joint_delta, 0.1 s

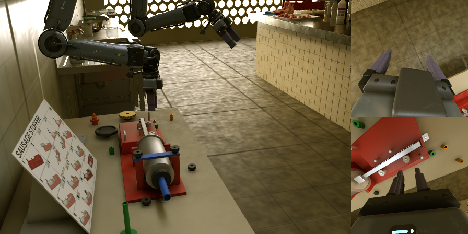R joints -23 21 -30 112 -31 -81 54, 203 -128 149, 1 -1 -100, -21 98 -1, 31. L joints -15 7 0 125 -2 -70 3, 466 275 347, 64 6 -77, -3 -99 -10, 94. Torso joints 726. Base. Camera 750 -1401 643, -31 88 -37, 95 32 -4

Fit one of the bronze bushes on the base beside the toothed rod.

R545511373487598489592500 L500499501500499500500500 B500500500
